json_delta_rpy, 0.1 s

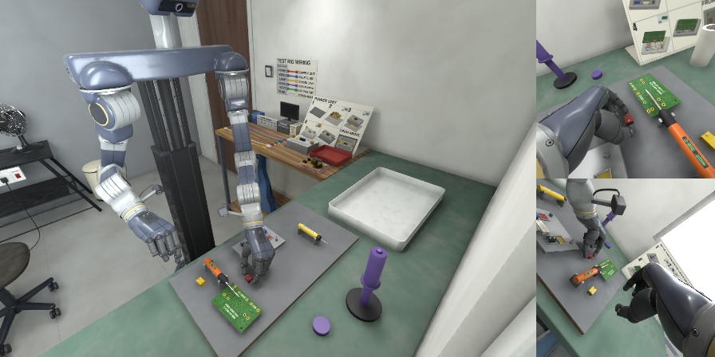R 391 -260 126, 37 -6 -93, 87 36 33, 17, tips 15 25 124, 14 70 126, 7 43 74, -10 40 66, -21 39 59. L 518 -106 29, 1 -42 -91, -100 5 -3, 16, tips 15 -25 124, 15 -69 125, 7 -44 75, -10 -40 66, -21 -39 60. Base. Camera 897 -364 631, -63 58 -52, 68 73 -2

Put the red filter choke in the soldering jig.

{"left": {"position": {"x": 0.6, "y": 0.6, "z": -0.7}}}
